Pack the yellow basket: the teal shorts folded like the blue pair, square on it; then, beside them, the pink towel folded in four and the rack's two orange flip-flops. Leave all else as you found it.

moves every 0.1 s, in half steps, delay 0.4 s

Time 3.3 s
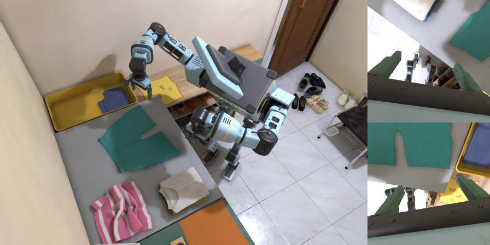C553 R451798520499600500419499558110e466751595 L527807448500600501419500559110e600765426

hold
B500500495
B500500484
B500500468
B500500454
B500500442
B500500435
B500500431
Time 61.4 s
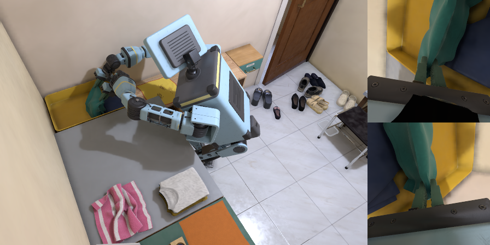C553 R368841570441574467435433464010e467803625 L383841543435573478564568536010e449787485

R537518521505500491500 L535518520505500491500
R535520520505498491500 L533518519505500491500
R520512513 L521512511
R507504504501500498500
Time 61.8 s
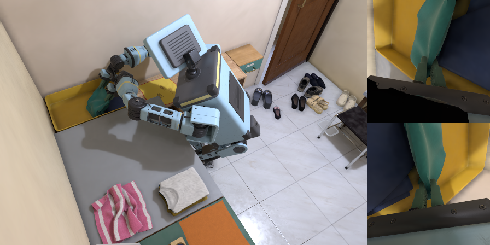C553 R375846574445578470432437463010e470805631 L390846547439577480568563538010e449789487

hold
hold
hold
hold
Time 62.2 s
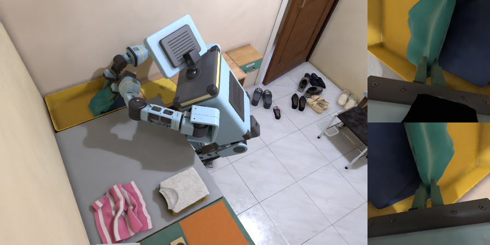C553 R381849578449581471429441461010e473806636 L396849551443580482571559539010e449790488

R500500500 L502500501
R509504505501500498500 L509504505501500498500
R519508512502500496500e508492515 L519508512502500496500
R522510514503500495500 L522510514503500495500
R522508514503500495500 L522510514503500495500
R523510512503500495500 L523510512503500495500
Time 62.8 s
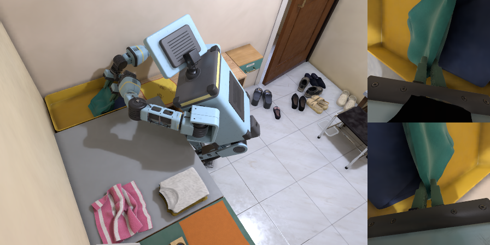C553 R381849577449581471429441461010e473806636 L396849550443580482571559540010e449790488

R523510512503500495500 L523510512503500495500
R522508514503500495500 L522510514503500495500
R522510514504500493500 L522510514503500495500
R524512514505500491500 L524512514505500491500
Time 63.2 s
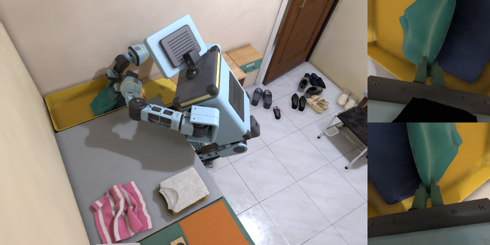C553 R386851580452583473427445460010e475805639 L401852553446583484573555541010e449791488

R526514515507500490500 L526514515507500490500e501502498
R528514516508500488500 L528514516508500488500
R527512514506500488500 L527514514506500488500
R516508508 L516510508
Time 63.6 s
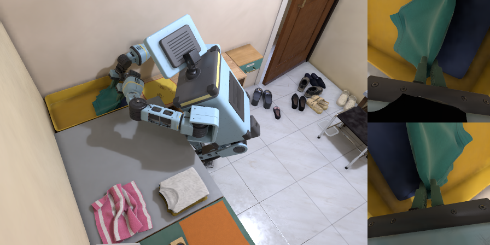C553 R391853583456586475425449458010e477805642 L406854556450585486575551542010e450793489

hold
hold
R500500500
hold
